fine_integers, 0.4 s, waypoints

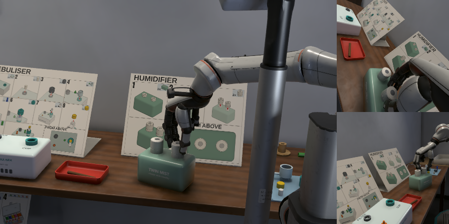R 394 313 136, 0 0 -100, 91 41 0, 36, tips 21 36 177, 34 92 178, 9 94 177, -14 57 94, -31 56 84. Camera -992 379 688, 95 -2 -31, -1 -100 5
39405,31252,13560,16986,26377,28,3574,2121,3614,17656,3366,9237,17765,881,9401,17743,-1370,5668,9396,-3061,5585,8444

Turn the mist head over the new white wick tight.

39333,31234,13538,19029,24928,8,1639,2319,5612,17155,3280,8418,17585,882,8545,17444,-1370,5668,8996,-2962,5685,8044
